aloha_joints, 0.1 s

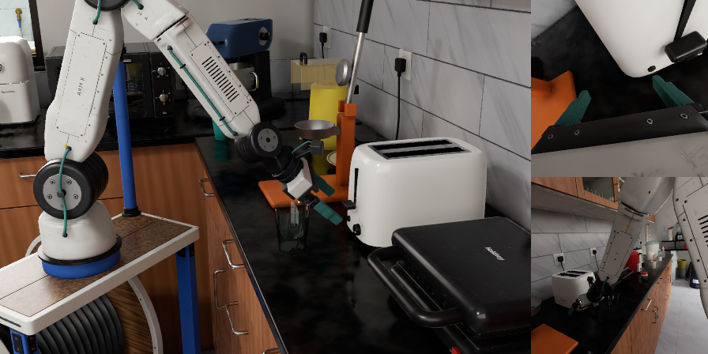R joints -31 11 134 138 15 45, 698 290 50, 52 51 -68, 57 -81 -17, 110. Camera 1282 -876 560, -52 79 -32, 84 54 -2
[-0.536, 0.198, 2.340, 2.416, 0.265, 0.781, 1.00]

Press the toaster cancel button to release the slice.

[-0.539, 0.207, 2.329, 2.414, 0.261, 0.786, 1.00]
